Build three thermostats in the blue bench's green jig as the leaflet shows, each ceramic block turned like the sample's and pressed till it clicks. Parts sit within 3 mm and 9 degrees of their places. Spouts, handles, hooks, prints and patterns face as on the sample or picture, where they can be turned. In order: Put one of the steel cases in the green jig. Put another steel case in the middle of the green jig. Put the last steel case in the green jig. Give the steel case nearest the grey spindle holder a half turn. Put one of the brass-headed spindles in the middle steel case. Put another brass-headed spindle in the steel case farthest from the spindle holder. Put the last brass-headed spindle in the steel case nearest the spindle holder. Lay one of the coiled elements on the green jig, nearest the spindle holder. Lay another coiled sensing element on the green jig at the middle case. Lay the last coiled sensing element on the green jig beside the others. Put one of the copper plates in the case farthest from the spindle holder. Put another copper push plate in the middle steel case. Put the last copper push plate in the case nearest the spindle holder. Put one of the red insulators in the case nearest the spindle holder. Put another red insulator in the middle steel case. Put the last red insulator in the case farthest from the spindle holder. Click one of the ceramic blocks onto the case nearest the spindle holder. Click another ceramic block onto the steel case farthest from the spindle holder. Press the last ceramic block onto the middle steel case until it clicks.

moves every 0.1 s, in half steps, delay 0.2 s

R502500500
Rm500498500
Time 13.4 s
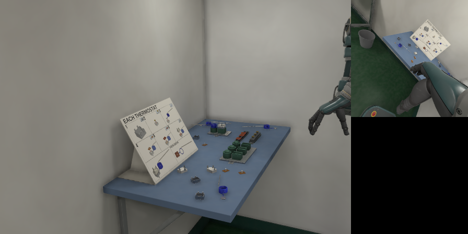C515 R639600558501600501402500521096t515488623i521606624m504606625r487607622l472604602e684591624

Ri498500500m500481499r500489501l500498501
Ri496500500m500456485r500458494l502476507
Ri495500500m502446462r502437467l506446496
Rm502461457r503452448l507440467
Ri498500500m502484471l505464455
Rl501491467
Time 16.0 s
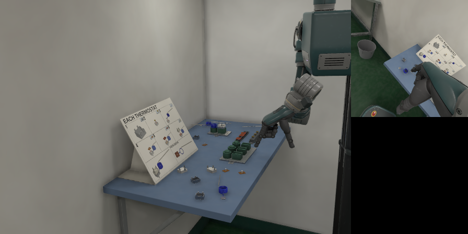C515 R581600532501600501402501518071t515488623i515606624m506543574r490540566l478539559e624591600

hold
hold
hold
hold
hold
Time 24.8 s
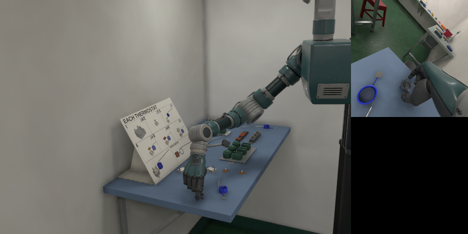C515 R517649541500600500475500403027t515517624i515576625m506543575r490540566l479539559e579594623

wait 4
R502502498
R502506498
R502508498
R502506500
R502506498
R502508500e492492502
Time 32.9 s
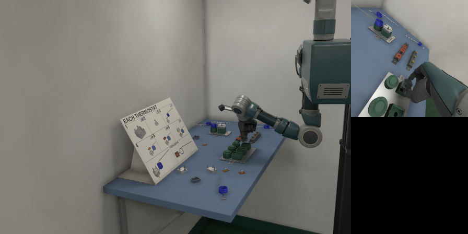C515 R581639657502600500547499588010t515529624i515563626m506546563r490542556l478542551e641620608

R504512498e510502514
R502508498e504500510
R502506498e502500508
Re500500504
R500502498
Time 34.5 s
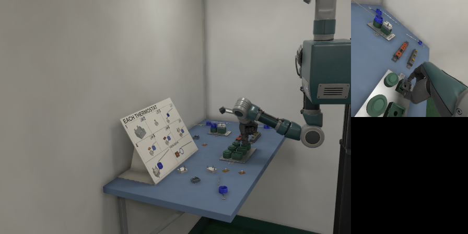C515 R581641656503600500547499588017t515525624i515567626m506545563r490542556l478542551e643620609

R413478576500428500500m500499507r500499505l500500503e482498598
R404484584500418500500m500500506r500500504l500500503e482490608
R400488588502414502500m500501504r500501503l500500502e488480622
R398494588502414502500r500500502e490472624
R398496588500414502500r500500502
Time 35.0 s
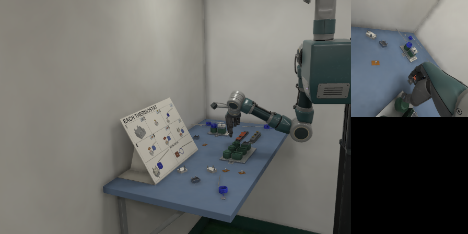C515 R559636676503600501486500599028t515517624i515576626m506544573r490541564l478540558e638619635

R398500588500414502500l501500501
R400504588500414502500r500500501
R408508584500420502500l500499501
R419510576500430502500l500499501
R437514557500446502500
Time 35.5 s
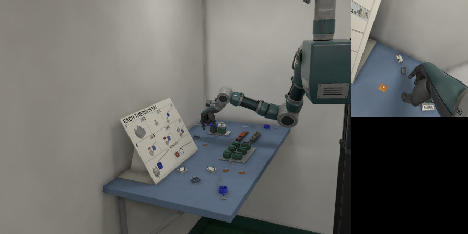C515 R536638696502600501428501569028t515517624i515577626m506544574r490541566l479540559e633610658

R455516541500462504500
R474516522500476504500
R488514510500488502500
R498508502
R500502500
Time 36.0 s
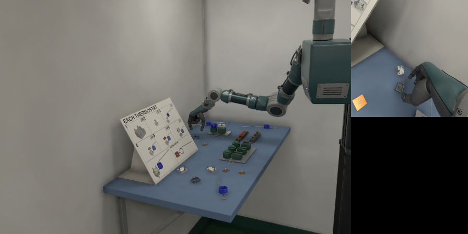C515 R523642708500600500408500538028t515517624i515577626m506544574r490540566l479539560e623600671

R500500498
hold
hold
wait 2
R502514496500498500500
R500532494
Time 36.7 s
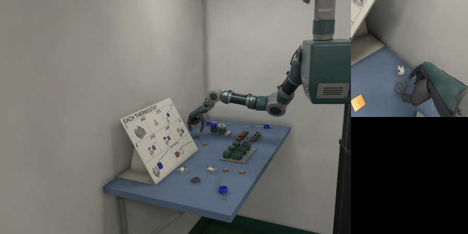C515 R523643708500600500407500538028t515517624i515577626m506544574r490540566l479539560e623600671

R500540492500496500500
R498534492
R500526496
R502518498
R502510498
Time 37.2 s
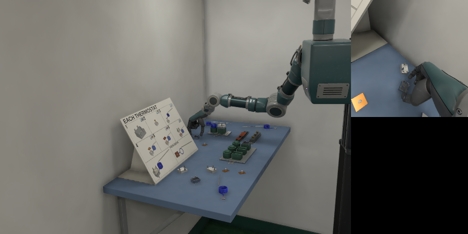C515 R523650707500600500407500536028t515517624i515577626m506544574r490540566l479539560e622601669

hold
R502500498
hold
hold
R502500498t500505500i500494500
R502500500
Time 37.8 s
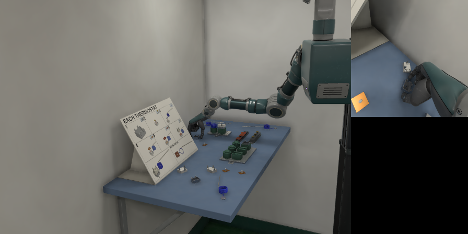C515 R523653707500600500407500536028t515517624i515577626m506544574r490540566l479539560e622601669

Rt500505500i500493500
R500498498t500505500i500493500
Rt500504500i500493500
Rt500505500i500493500
Rt501505499i501494498
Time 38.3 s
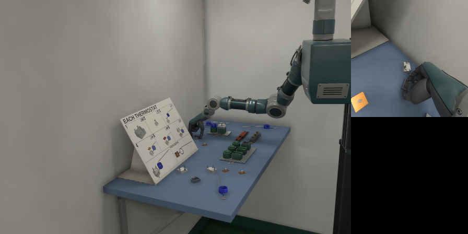C515 R523653707500600500407500536017t515523625i515568626m506544574r490540566l479539560e622601669

Rt501510497i502489496m500500497r500500497l500500498
R502494498t501515496i502485495l501500497
R504484496m500500497r500500497
R510466488t501515496m500500497r500500497l501501497
R520450474m500500497r500500497
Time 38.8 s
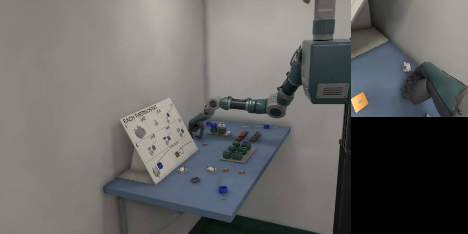C515 R523652707500600500407500536015t515524624i515565625m507544571r490540563l479539557e622601669

R539442447500502500500m500500497r500500497l500500498
R557444423500504500500m500500497r500500497l500500498
R572454403500504500500
R580466392500504500500m500500497r500501498l500501498
R584478388498504498500
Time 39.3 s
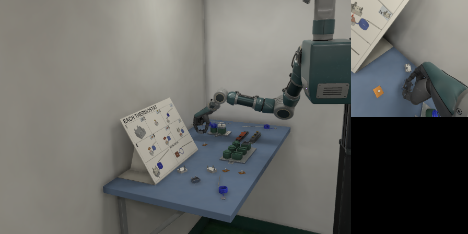C515 R531640697500600500407500538015t515525624i515565625m507544567r490540559l479540554e631603669

R584484388498504498500
R584490388498506500500m500501498r499501499l500501499
R586494388
R586500388500504498500
R584504390500504498500r500501499
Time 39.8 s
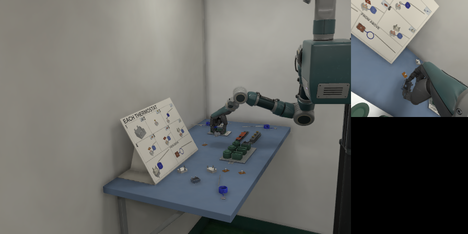C515 R552635670499600500409499542015t515525624i515565625m507545563r490542557l478541552e651609659

R576508397498506498500
R568512411498506500500
R553516431
R539520451
R519518472
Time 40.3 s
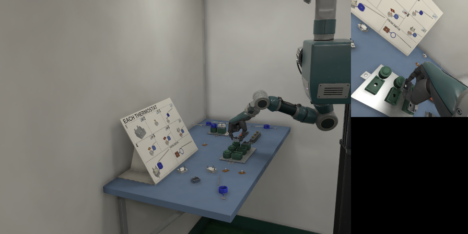C515 R571636646499600500411499546015t515525624i515565625m507545563r490542556l478541551e670612643

R508516488
R500510496
hold
hold
R500500498
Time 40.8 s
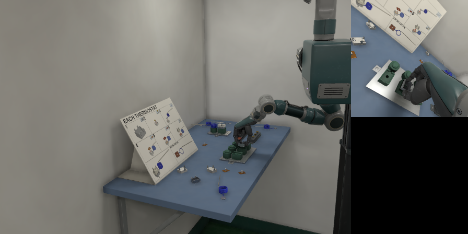C515 R574640641500600500411500546015t515525624i515565625m507545563r490543556l478541551e677610637

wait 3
R500506502500498498500
R500510506500496498500
R498514506500496498500
R500514504
R500512502t500514497
R500510500
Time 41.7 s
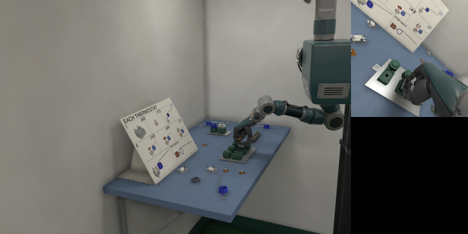C515 R574641642501600500410501544015t515525624i515565625m507545563r490543556l478541551e677610639

R500508498
R500506498
hold
hold
R500500498t500511498i502489497
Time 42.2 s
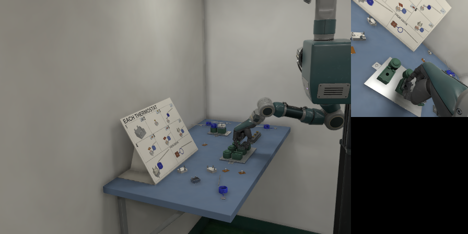C515 R574644643501600500410501544016t514524624i515565625m507545563r490543556l478541551e677610638

R500498498t500504499i501496499
Rt500499500i500501500
R500498498t500499500i500501500
R500490498t500498500i500501500
R498482494500498500500t500498500i500502500
R484476478500490500500t500495500i500507500m500499502r500499501l500499501
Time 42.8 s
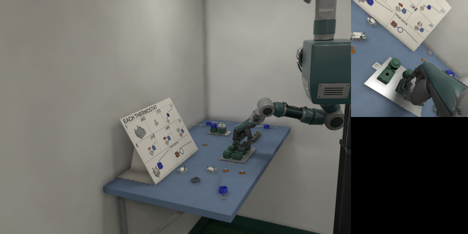C515 R574644643501600500410501544018t514523624i515567626m507545563r490543556l478541551e677610638

R465474459500482500500t501494500i500508500m500499505r500499504l500499504
R441478433500474500500t501497500m500500506l500499503
R424484413500466500500m500500506r500499507l501498503
R414490402502460500500m499500506r500499505l501498503
R412494400502458500500m499499505r500499504l501499503
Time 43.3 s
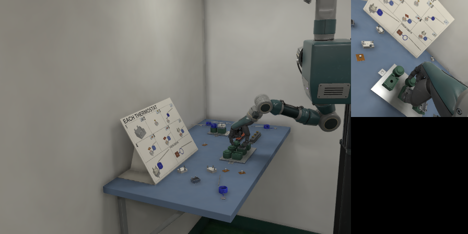C515 R568638636501600500406501534027t515517624i515575626m507544567r490541560l478540554e669613640

R410496400500458500500r500500502
R412500400498460500500l500500502
R410502400498460500500r500500501
R410504398498458500500e388492494
R410506398498458502500l500501501e384482504
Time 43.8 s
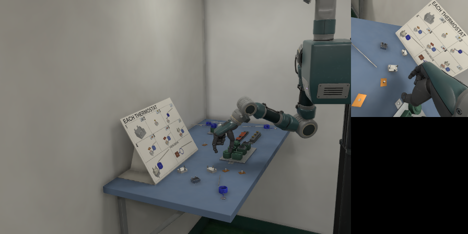C515 R545637611501600501400501499027t515517624i515576626m506543574r490540565l479539558e642618638

R412510400498460502500e382470514
R420514405498462500500e386462516
R430514417498466500500e394454520
R447518437498474500500e418458516
R461518455498482502500e446472503
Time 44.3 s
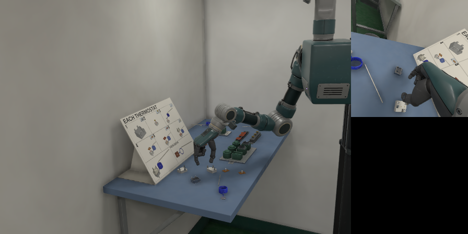C515 R523639586501600501407501464027t515517624i515576626m506543574r490540566l478539560e612613638

R477518472498490502500
R490512484
R498508494498498500500
hold
hold
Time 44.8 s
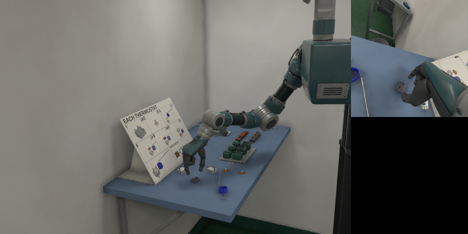C515 R514643576500600501413500451027t515517624i515576626m506543574r490540566l478539560e600607639

hold
hold
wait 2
R504512496
R504526496500498500500
R506532496
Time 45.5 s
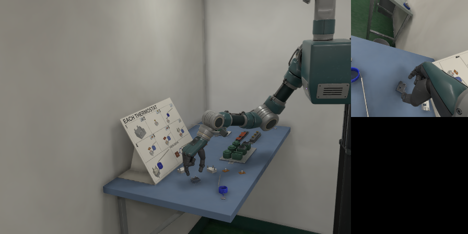C515 R514643576500600500413500451027t515517624i515576626m506543574r490540566l478539560e600607639

R504528496
R504522496
R502514498
R500508498
hold
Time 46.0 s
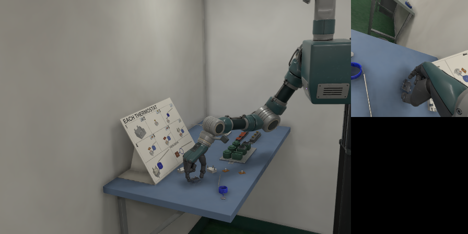C515 R515650575500600500414500450027t515517624i515576626m506543574r490540566l478539560e602608638

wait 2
R502500498t500503500i500497500
R502502500t500505500i500494500
hold
Rt500504500i500494500
Rt500503500i500494500
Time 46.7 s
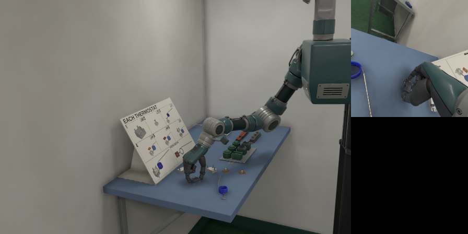C515 R514651575500600500414500450023t515520624i515574626m506543574r490540566l478539560e602608638

Rt500503500i500494500
Rt500504500i500494500
Rt500503500i500496499
R502494498t500508498i501491497m500500498r500500498l501500498
R504486500t501514496i502486495m500500497r500500497
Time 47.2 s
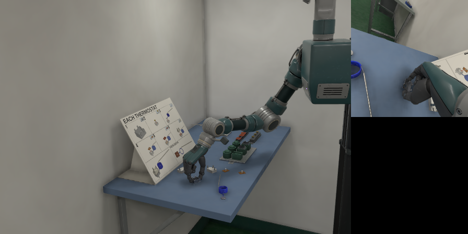C515 R514651575500600500414500450016t515523625i515567626m506543574r490540566l478539560e602608638

R514470510500506500500t501515496m500500497r500500497l501500497
R528458523500514500500t501515496i502486496m500500497r500500497
R553454547500528500500m500500497r500500497l501500498
R573460569502540500500m500500497r500500497l500500498
R590468584502548500500t501514497m500500497r500500497l500500498
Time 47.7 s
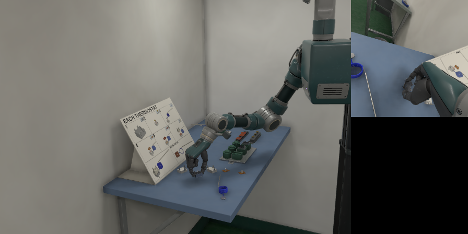C515 R520644580500600500409500458015t515525624i516566625m506544569r490540562l479539556e607610641

R594476590500552500500
R598484594500554500500m500500497r500501497l500501498
R598488594500554498500
R598492594502554498500
R596496594502554500500m500501498r499501499l500501498
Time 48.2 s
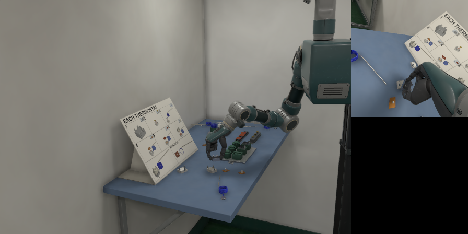C515 R540638601499600499400499497015t515525624i516566625m506544565r490540558l479540553e627614649

R590500586502550500500e600486524
R579502577500544500500e588482522
R561506561500536498500r500502499e568482515
R545508545502526498500
R524510524502516498500
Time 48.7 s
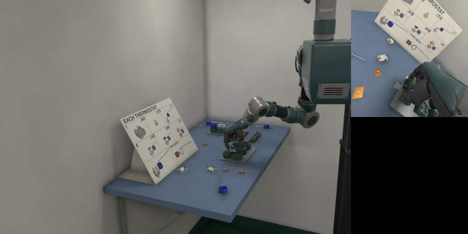C515 R562638623499600499408499539015t515525624i516566625m506545563r490542557l478541551e652611655

R512512510
R504510502500502500500
R502506500
hold
hold
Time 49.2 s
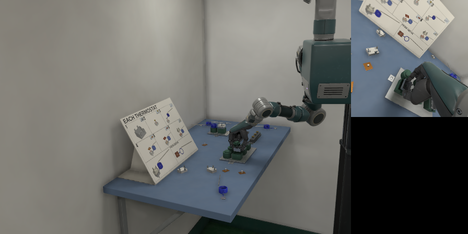C515 R567640628500600500412500548015t515525624i516566625m506545563r490543556l478541551e660609656

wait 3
R498504498500498498500
R498508498
R496510498500496498500
R498510498
R500510498
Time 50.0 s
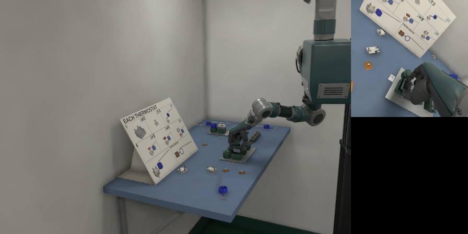C515 R566641628501600500412501547015t515525624i516566625m506545563r490543556l478541551e660609656

R502510498
hold
R500504498
hold
hold
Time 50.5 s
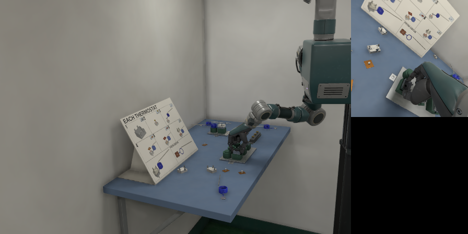C515 R566643628501600500411501546015t515525624i516566625m506545563r490543556l478541551e660609656

hold
R500498498t501507499i501493499
Rt500499500i500499500
Ri500501500
R502496498t500499500i500501500
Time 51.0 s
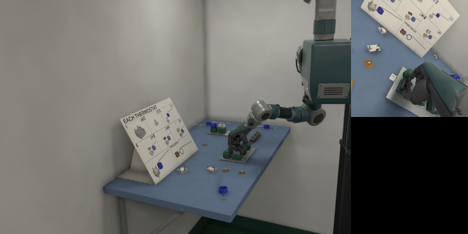C515 R566643628501600500411501546016t515524624i515566625m506545563r490543556l478541551e660609656

R502488498t500499500i500502500
R502478498t500497500i500503500
R500464498t500494500i500507500m500499504r500498503l500500502
R502456498t500496500m500498507r500497504l500499503
R500462498m500499507r500498506l501498506
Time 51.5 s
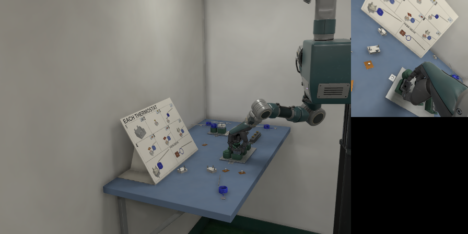C515 R566641628501600500411501546020t515522624i515569626m506545563r490543556l478541551e660609656

R500476498i500502500m500500506
R500490498m500501504l500500503
Rm500501503r500500502l500500502
R502498498r500500502
Rm500500501r500500502
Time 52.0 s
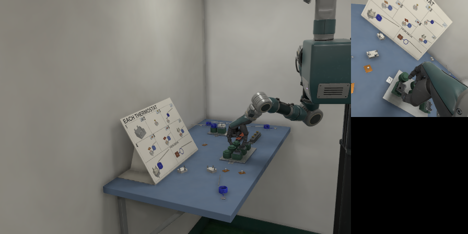C515 R566634628501600500411501546026t515518624i515575626m506543572r490540563l479539557e657610656

Rr500500502l500500501
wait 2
R500494498e498492506
R500482498e498480506
R500466498e498466504
R500460498e502458502
R500468498e502464502
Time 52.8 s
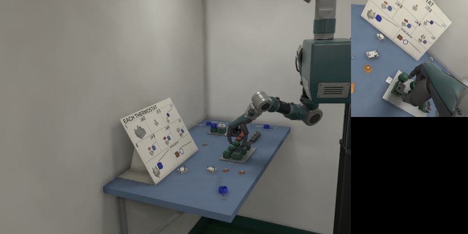C515 R566632628502600500411502546027t515517624i515576626m506544574r490540566l478539559e657608657

R502484498e502480502
hold
hold
hold
hold
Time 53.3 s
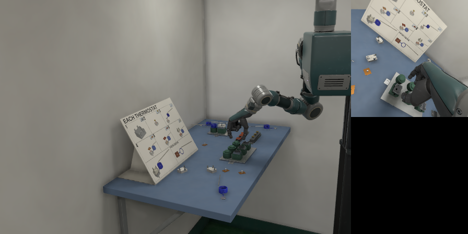C515 R566626628501600500411502546027t515517624i515576626m506544574r490540566l478539559e657602657

B499497500
B497489500
B494476500
B491464500
B489456500
B488453500
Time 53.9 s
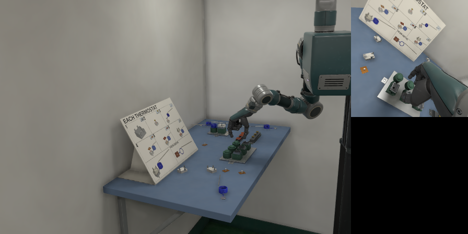C515 R568626633502600500411501546027t515517624i515576626m506544574r490540566l478539559e658602661

B489455500
B491462500
B493472500
B496485500
hold
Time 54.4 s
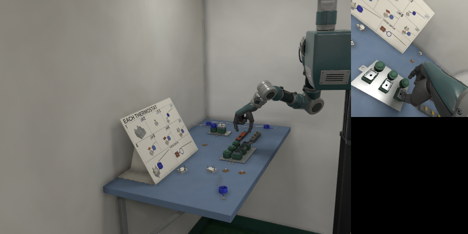C515 R578626654501600499411501546027t515517624i515576626m506544574r490540566l478539559e668602681

hold
R498500496
hold
hold
hold
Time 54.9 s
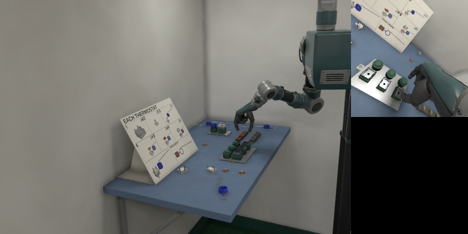C515 R578626655501600500411501546027t515517624i515576626m506544574r490540566l478539559e669602684

hold
hold
R500500498500498500500i500498499
R502498498498488500500t500501500
R504498500498474502500t500506499i500494499m500500499r500500499l501500500
R506500500494456502500t500502500i499499500m500500501r500500501
